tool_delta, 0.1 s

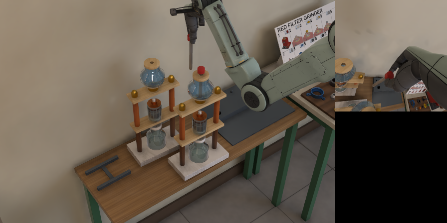R 62 970 1427, 0 100 0, -12 0 99, 9, tips 20 38 148, 21 77 150, 9 54 76, -14 52 67. Base. Camera 1509, -2 68 73, 100 2 0

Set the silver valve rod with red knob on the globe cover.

R540498469500501500491t501513496i502487496m500499500r500499500 B500500500
